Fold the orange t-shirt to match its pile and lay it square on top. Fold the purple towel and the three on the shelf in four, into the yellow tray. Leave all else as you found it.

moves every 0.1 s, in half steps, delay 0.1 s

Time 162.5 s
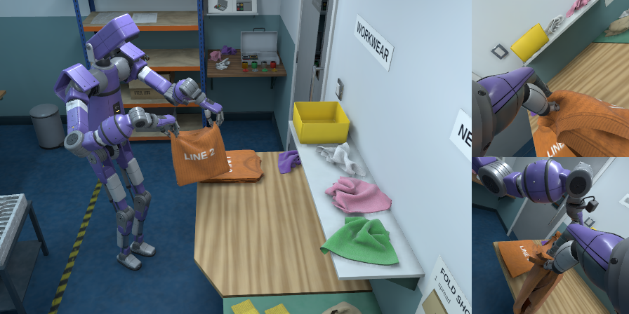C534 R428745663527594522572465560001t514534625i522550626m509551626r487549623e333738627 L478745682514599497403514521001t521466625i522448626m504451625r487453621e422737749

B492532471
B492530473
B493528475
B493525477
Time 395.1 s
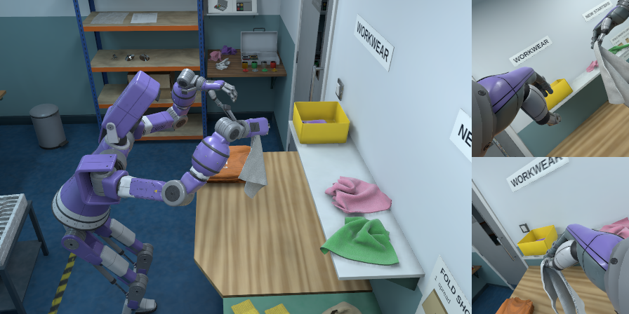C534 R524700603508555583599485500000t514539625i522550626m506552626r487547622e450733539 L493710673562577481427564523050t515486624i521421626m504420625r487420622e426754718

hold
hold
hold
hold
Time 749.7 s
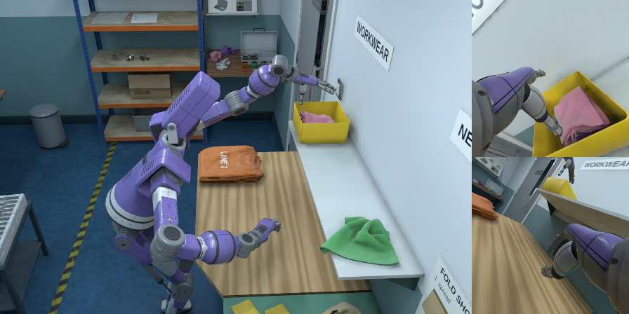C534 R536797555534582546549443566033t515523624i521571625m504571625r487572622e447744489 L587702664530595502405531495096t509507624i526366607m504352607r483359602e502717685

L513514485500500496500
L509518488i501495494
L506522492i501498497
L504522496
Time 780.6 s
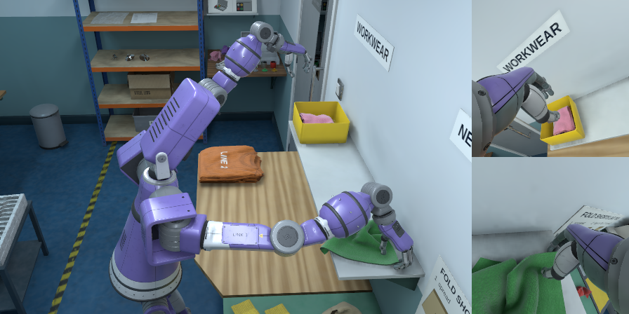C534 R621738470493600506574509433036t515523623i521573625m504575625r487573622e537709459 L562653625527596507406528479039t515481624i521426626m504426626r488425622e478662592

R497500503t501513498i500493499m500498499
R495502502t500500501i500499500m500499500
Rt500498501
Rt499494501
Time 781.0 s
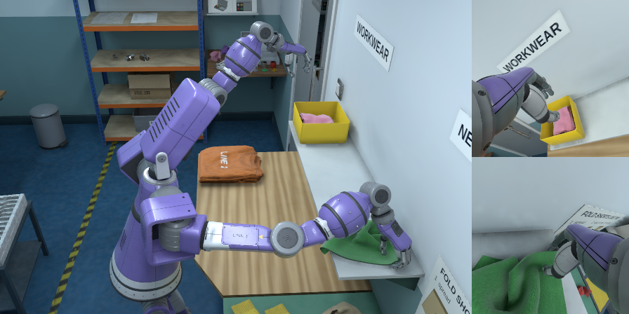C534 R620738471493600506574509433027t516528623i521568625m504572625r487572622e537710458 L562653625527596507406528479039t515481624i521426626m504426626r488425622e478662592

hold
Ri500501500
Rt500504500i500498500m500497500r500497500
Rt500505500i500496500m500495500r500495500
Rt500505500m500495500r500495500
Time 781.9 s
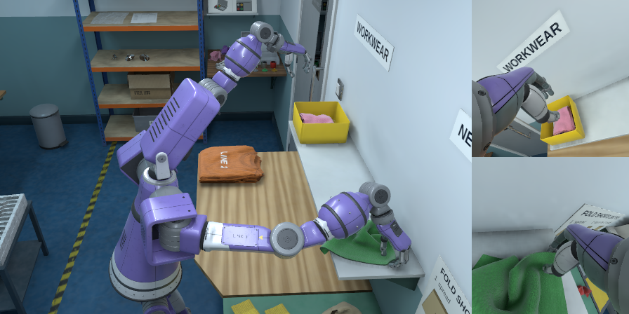C534 R620739471493600506574509433019t515530624i521564625m504564625r487564622e537710458 L562653625527596507406528479039t515481624i521426626m504426626r488425622e478662592

Rt500505500i500495500m500495500r500495500
Rt500505500i500495500m500495500r500495500
Rt500505500i500495500m500494500r500494500
Rt500505500i500495500m500494500r500494500
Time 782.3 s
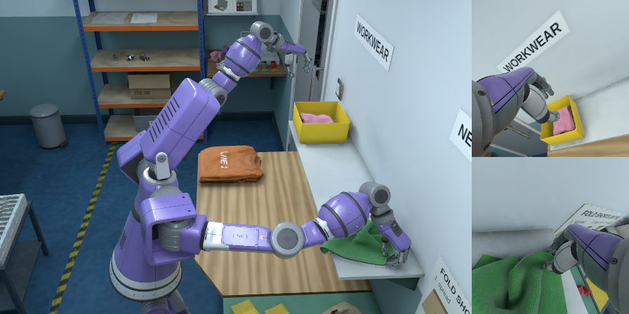C534 R620739471493600506574509433009t515534625i521559625m504558626r487558622e537710458 L562653625527596507406528479039t515481624i521426626m504426626r488425622e478662592

Rt500505500i500495500m500494500r500494500
Rt500506500i500495500m500494500r500494500
Rt500507500i500494500m500494500r500494500
Rt500508499i500493499m500495499
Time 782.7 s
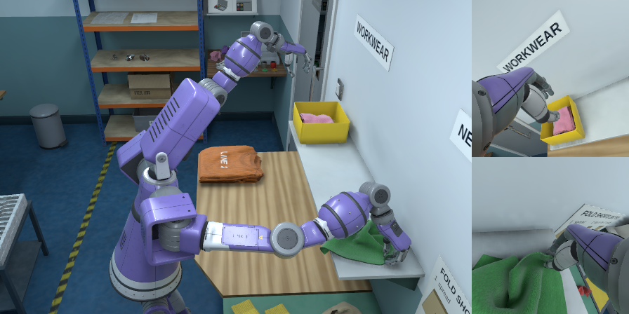C534 R620738471493600506574509433000t515538626i521554626m504551627r487550622e537710458 L562653625527596507406528479039t515481624i521426626m504426626r488425622e478662592

Rt501511496m500495497
Rt502528488i498483493m501490494
Rt505543478i497476488m502486492
Rt506547473i498474486m502485491
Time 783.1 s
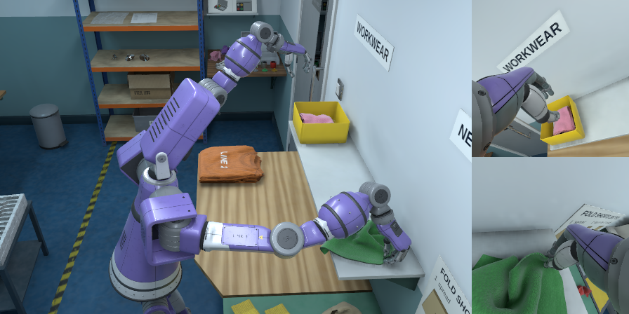C534 R620738471493600506574509433000t515538626i521552626m503550626r487547622e537710458 L562653625527596507406528479039t515481624i521426626m504426626r488425622e478662592

R499500502t507546474
hold
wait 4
R499500502
hold
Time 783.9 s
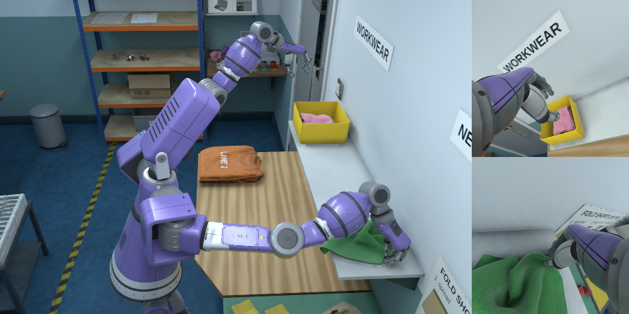C534 R620738471493600506574509433000t515541625i521552626m504549626r487547622e537710458 L562653625527596507406528479039t515481624i521426626m504426626r488425622e478662592

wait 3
R498500499
hold
hold
R499502502
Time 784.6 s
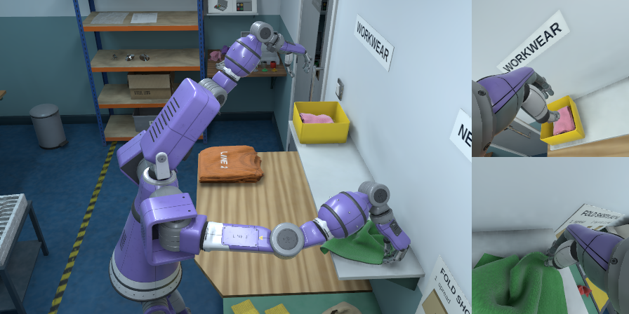C534 R619738472493600506574509433000t515541625i521552626m504549626r487547622e537710458 L562653625527596507406528479039t515481624i521426626m504426626r488425622e478662592

hold
R500500500
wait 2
R497496501499500497500
R495490502498500495500
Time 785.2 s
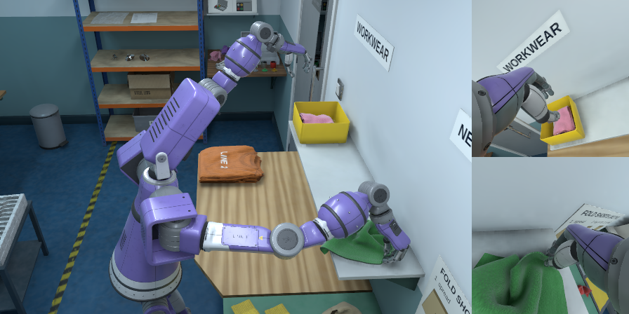C534 R619738472493600506574509433000t515541625i521552626m504549626r487547622e537710458 L562653625527596507406528479039t515481624i521426626m504426626r488425622e478662592

R491484501494500493500
R491480501494500493500
R490478503494500493500
R489478502494500493500
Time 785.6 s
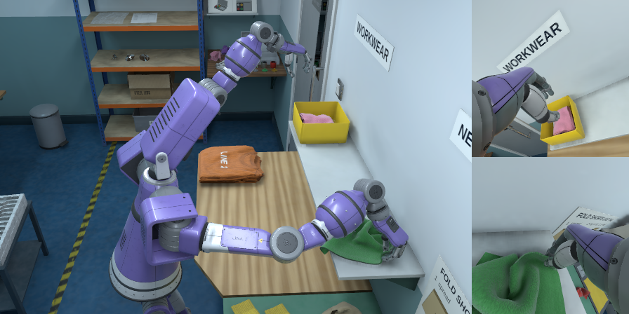C534 R618735472498600502574503433000t515541625i521552626m504549626r487547622e536711455 L562653625527596507406528479039t515481624i521426626m504426626r488425622e478662592

R491482501494500493500
R494486500495500496500
R497492501
hold
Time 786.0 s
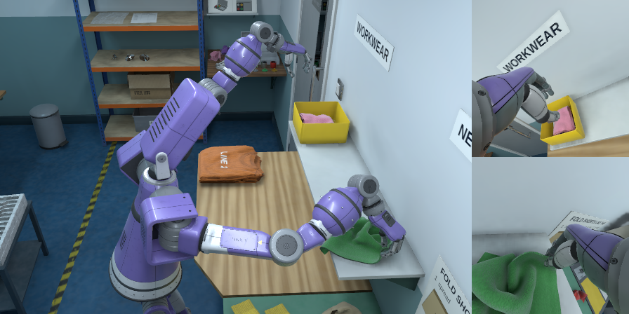C534 R616731472502600498574497433000t515541625i521552626m504549626r487547622e536711453 L562653625527596507406528479039t515481624i521426626m504426626r488425622e478662592

hold
hold
R497490501499498497500
R492482504496498494500
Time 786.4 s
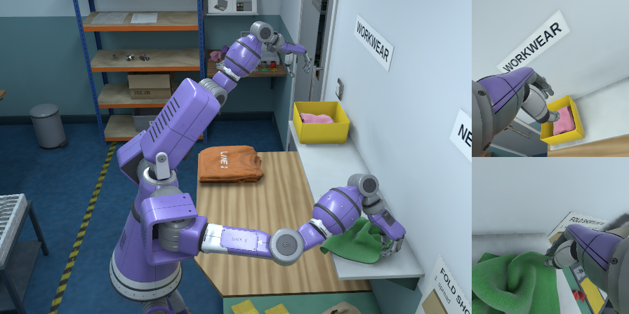C534 R616731472502600498574497433000t515541625i521552626m504549626r487547622e536711453 L562653625527596507406528479039t515481624i521426626m504426626r488425622e478662592

R490476505496498494500
R490474505495498496500
R489470507496496494500
R486468508494496493500
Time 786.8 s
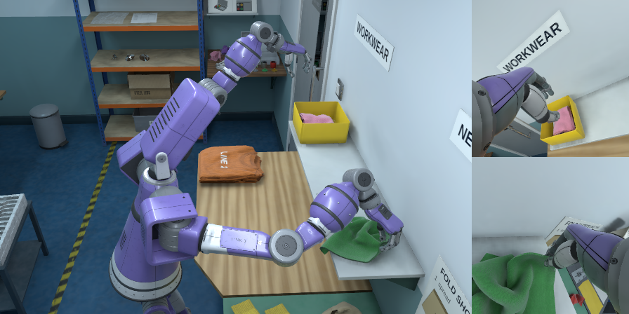C534 R614726473506600495575492435000t515541625i521552626m504549626r487547622e536711452 L562653625527596507406528479039t515481624i521426626m504426626r488425622e478662592

R486466508494496493500
R486462510493496491500
R483460511493496491500
R482458513493494491500e498482493
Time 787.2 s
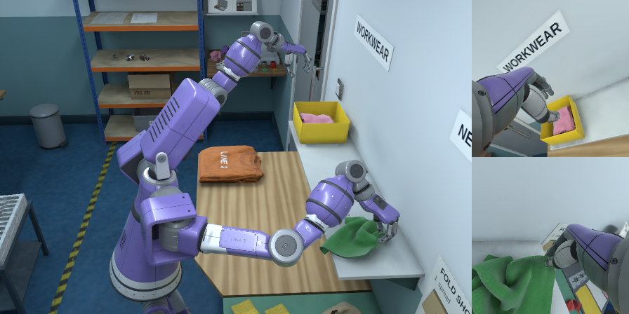C534 R611718475513599490577484438000t515541625i521552626m504549626r487547622e536709451 L562653625527596507406528479039t515481624i521426626m504426626r488425622e478662592

R482456515493494491500
R479456516491494490500
R478454518493492491500
R478452518493490491500
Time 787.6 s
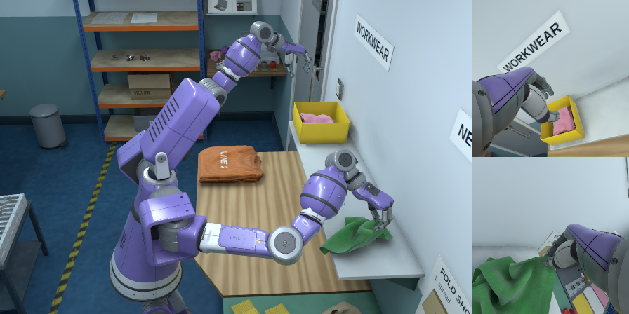C534 R608710477519597486578476442000t515541625i521552626m504549626r487547622e535706450 L562653625527596507406528479039t515481624i521426626m504426626r488425622e478662592

R478448519495490490500
R475446521495488490500
R475446523493488489500
R474446524493488489500
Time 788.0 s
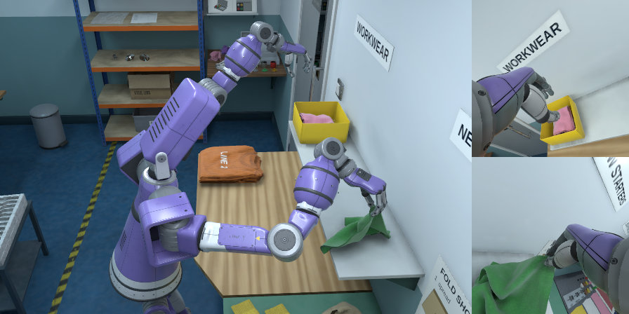C534 R603698482529594484580467450000t515541625i521552626m504549626r487547622e535703449 L562653625527596507406528479039t515481624i521426626m504426626r488425622e478662592

R474448529493488489500
R474448529493488489500e498472506
R474450529493488489500e497470503
R474450529493488489500e498470506
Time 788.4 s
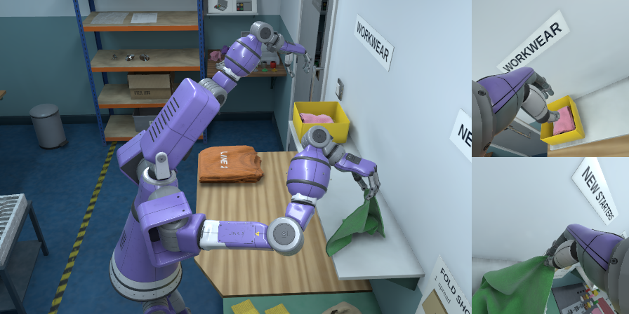C534 R598687487538591482581458459000t515541625i521552626m504549626r487547622e535698450 L562653625527596507406528479039t515481624i521426626m504426626r488425622e478662592

R475456531495488490500e498476510
R477458534495488490500e498480512
R476460536495486490500e498482512
R479466535496484492500e498484510
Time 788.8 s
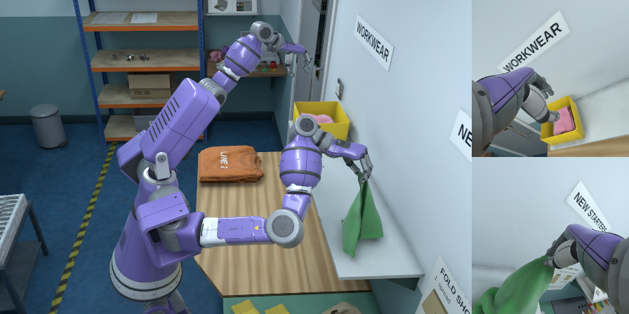C534 R593677494546587482580450468000t515541625i521552626m504549626r487547622e534693452 L562652625527596507406528479039t515481624i521426626m504426626r488425622e478662592

R480468535498482493500
R480468537500482494500
R478470541500482494500
R480472542500484496500
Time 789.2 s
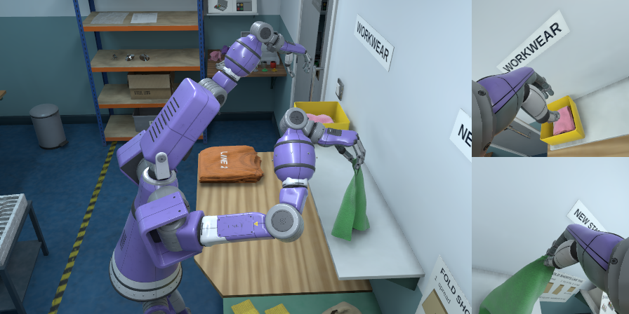C534 R589670502553584487581446478000t515541625i521552626m504549626r487547622e534690454 L562653625527596507406528479039t515481624i521426626m504426626r488425622e478662592

R483474541498484495500
R485476539498484495500
R486480537500486494500
R486482537500486494500
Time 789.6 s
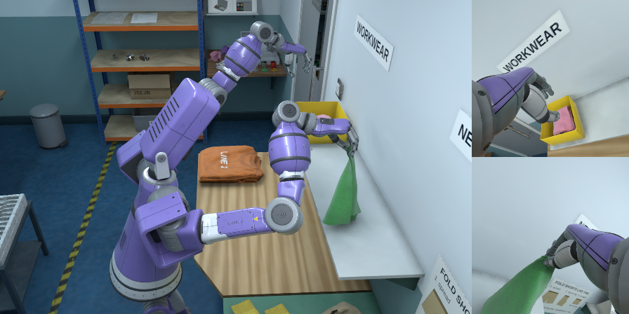C534 R586665510556582491581443487000t515541625i521552626m504549626r487547622e534687458 L562653625527596507406528479039t515481624i521426626m504426626r488425622e478662592

R487484536500488496500
R487484536500488496500
R489488530500490496500
R490490528499490497500
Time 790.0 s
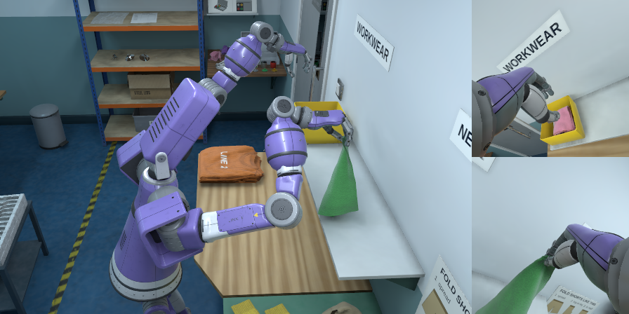C534 R583661518560580497580440495000t515542625i521552626m504549626r487547622e534686462 L562653625527596507406528479039t515481624i521426626m504426626r488425622e478662592

R491490524499492497500
R492492521501492498500e498490506
R495496513
hold
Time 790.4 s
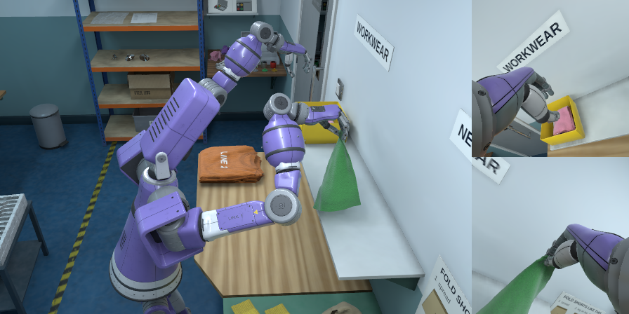C534 R581660523561579500579439500000t515542625i521552626m504549626r487547622e534685464 L562653625527596507406528479039t515481624i521426626m504426626r488425622e478662592

hold
hold
hold
hold
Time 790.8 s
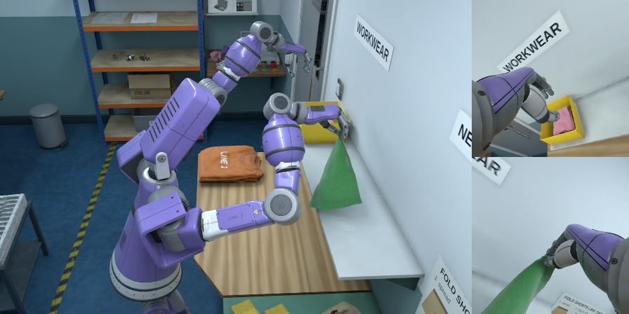C534 R581660523561579501579439500000t515542625i521552626m504549626r487547622e534684464 L562653625527596507406528479039t515481624i521426626m504426626r488425622e478662592

hold
hold
hold
hold
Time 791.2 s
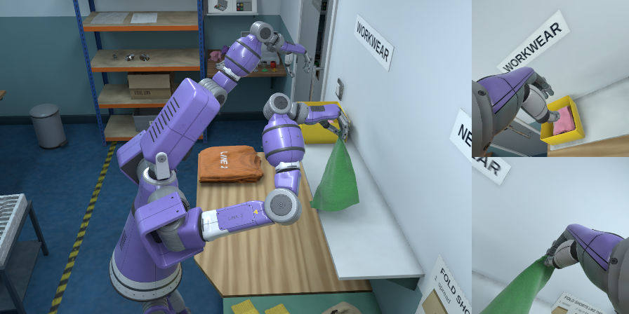C534 R581660523561579501579439500000t515542625i521552626m504549626r487547622e534684464 L562653625527596507406528479039t515481624i521426626m504426626r488425622e478662592

hold
hold
hold
hold
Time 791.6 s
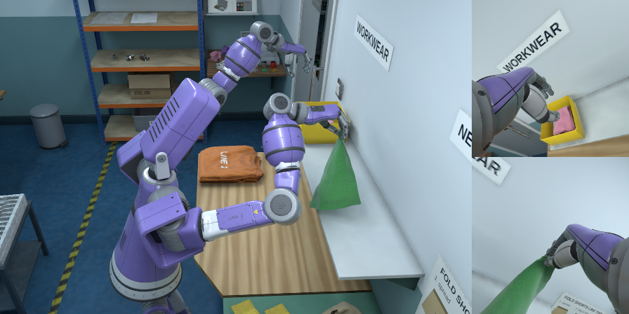C534 R581660523561579501579439500000t515542625i521552626m504549626r487547622e534684464 L562653625527596507406528479039t515481624i521426626m504426626r488425622e478662592

hold
hold
hold
hold
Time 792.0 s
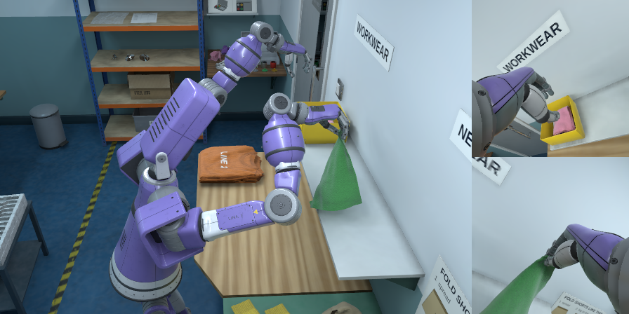C534 R581660523561579501579439500000t515542625i521552626m504549626r487547622e534684464 L562653625527596507406528479039t515481624i521426626m504426626r488425622e478662592

hold
hold
hold
hold
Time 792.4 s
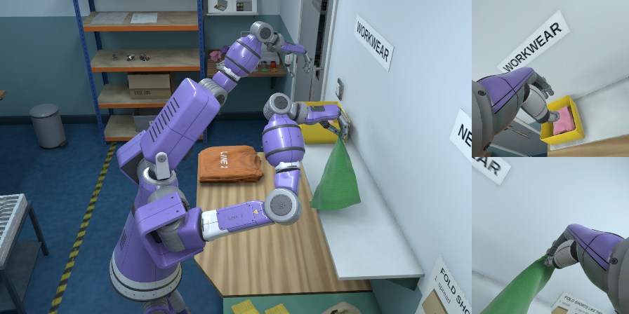C534 R581660523561579501579439500000t515542625i521552626m504549626r487547622e534684464 L562653625527596507406528479039t515481624i521426626m504426626r488425622e478662592

hold
hold
hold
hold
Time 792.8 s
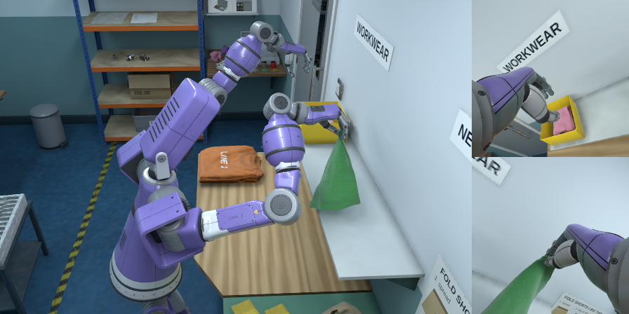C534 R581660523561579501579439500000t515542625i521552626m504549626r487547622e534684464 L562653625527596507406528479039t515481624i521426626m504426626r488425622e478662592

hold
hold
hold
hold
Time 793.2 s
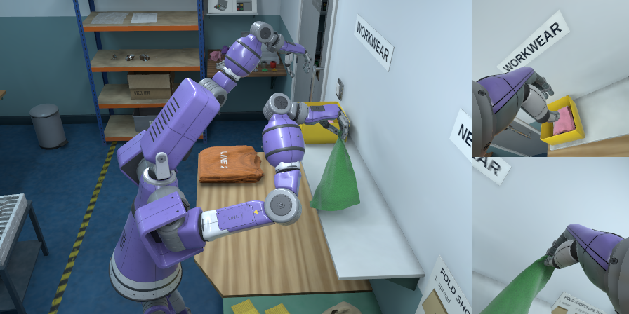C534 R581660523561579501579439500000t515542625i521552626m504549626r487547622e534684464 L562653625527596507406528479039t515481624i521426626m504426626r488425622e478662592

hold
hold
hold
hold
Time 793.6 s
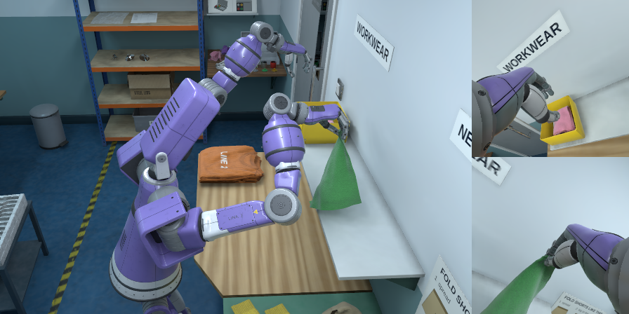C534 R581660523561579501579439500000t515542625i521552626m504549626r487547622e534684464 L562653625527596507406528479039t515481624i521426626m504426626r488425622e478662592

B499502499
B497506498
B495509497
R497498503 B493512496
B492515495
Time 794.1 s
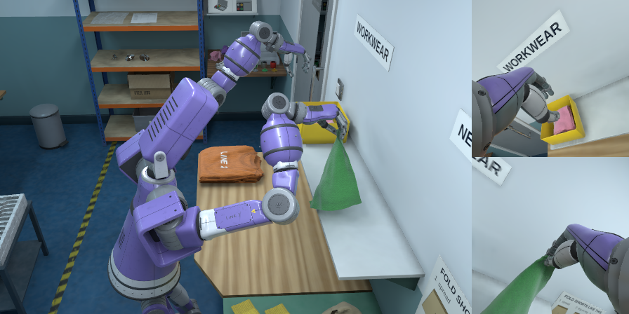C534 R580660524561579500579439499000t515542625i521552626m504549626r487547622e532684465 L561653626527596507406527480039t515481624i521426626m504426626r488425622e477662594

B491517494
B490520492
B488522491
B486525491
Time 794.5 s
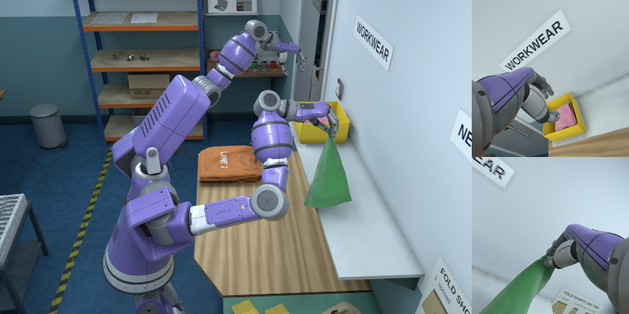C534 R574660527561579499579439498000t515542625i521552626m504549626r487547622e525684469 L557653629527596507406528481039t515481624i521426626m504426626r488425622e472662598

B485528490
B484530489
B483532488
B482534488
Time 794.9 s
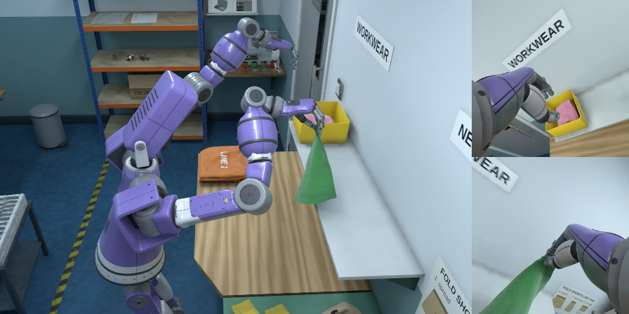C534 R564660532561579497579439495000t515542625i521552626m504549626r487547622e514684475 L550653635527596506405528485039t515481624i521426626m504426626r488425622e465662606

B481536487
B480538487
B479539486
B479539486
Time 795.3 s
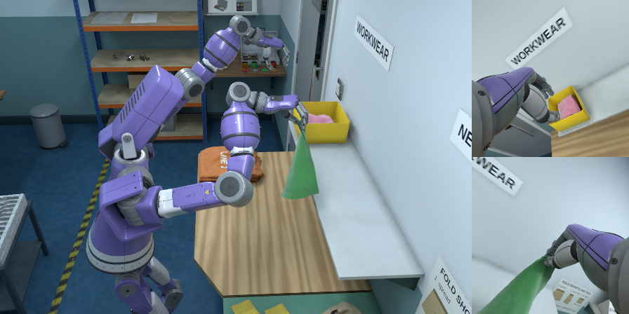C534 R552660539561579495579439493000t515542625i521552626m504549626r487547622e500684484 L542653642527596505405528488039t515481624i521426626m504426626r488425622e456662616

B479540485
B479541485
B479541485
B478541485
